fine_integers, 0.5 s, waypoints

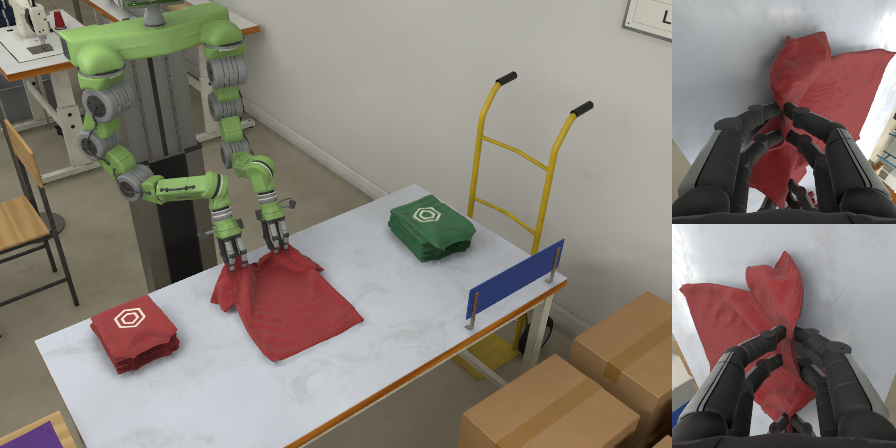R 489 -34 76, 46 -4 -89, -89 4 -46, 0, tips 20 -3 148, 18 11 148, -18 7 148, -18 -7 147. L 489 118 76, 46 -8 -88, 88 -6 46, 0, tips 19 5 147, 18 -10 146, -18 -8 147, -18 8 148. Base. Camera 1957 -711 1322, -67 48 -57, 59 81 -1
48925,-3445,7643,-19172,20120,-5139,0,1973,-349,14761,1842,1134,14813,-1842,748,14801,-1842,-709,14748,48948,11771,7626,20036,18491,4093,0,1867,470,14690,1842,-1017,14579,-1842,-818,14664,-1842,784,14828,0,0,0

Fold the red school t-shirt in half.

47959,-2548,5773,-19232,20294,-4779,5,1786,3017,12382,1842,-3599,11223,-1842,-3810,11154,-1842,3798,11141,47923,10886,5781,20339,18582,3936,0,1875,-2777,12359,1842,3262,11472,-1842,3560,11372,-1842,-3885,11051,-7,17,0
